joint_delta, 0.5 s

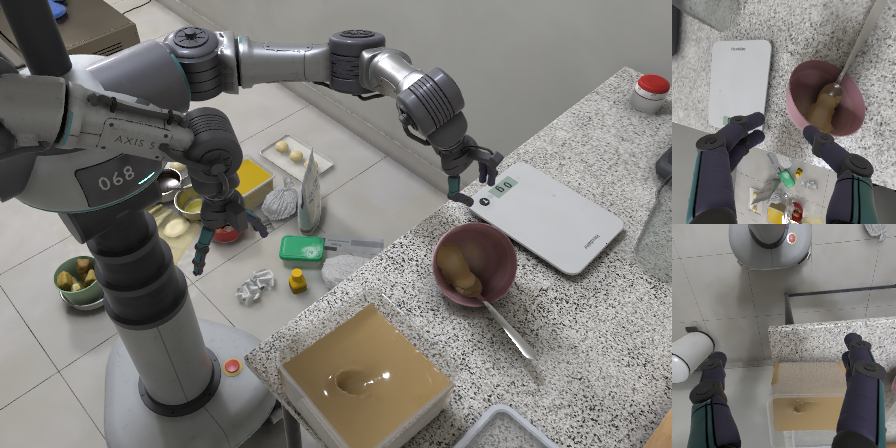R joints 140 -7 55 94 -33 -60 -22, 271 49 929, 0 0 -100, 0 100 0, 83, tips 0 -50 96, 8 49 97, -8 49 97. L joints 86 55 113 84 56 101 -70, 428 357 941, 32 37 -87, 5 -92 -38, 28, tips 0 20 96, 8 -19 97, -8 -19 97. Torso joints 241. Camera 717 -186 1512, -49 46 -74, 68 73 0

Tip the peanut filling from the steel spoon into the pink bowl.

L483444453390468447438500t500500500i500500500m500500500
